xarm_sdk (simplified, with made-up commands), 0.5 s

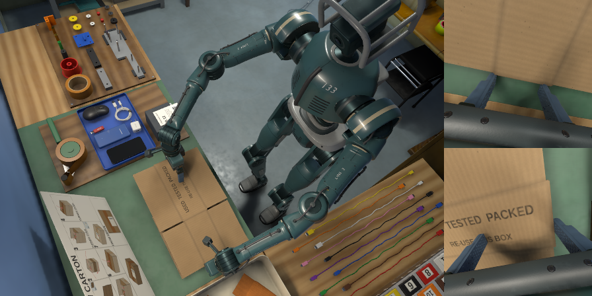R 582 -93 53, 0 14 -99, 0 -99 -14, 110. L 598 301 14, 0 -15 -99, -100 -1 1, 70. Base. Camera 809 440 1268, -32 -38 -87, -87 48 11
right.set_servo_cartesian([582.5, -93.2, 52.9, -172.0, 0.2, 0.2])
right.set_gripper_position(850)
left.set_servo_cartesian([598.1, 301.1, 14.2, 179.7, -8.6, -89.3])
left.set_gripper_position(542)
base.move(0.0, 0.0, 0.0)

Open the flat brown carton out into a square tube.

right.set_servo_cartesian([580.2, -84.4, 99.5, -168.7, 0.1, 0.7])
left.set_servo_cartesian([597.0, 285.4, 12.7, 179.1, -1.0, -82.2])
left.set_gripper_position(541)
base.move(0.0, -0.1, 0.0)
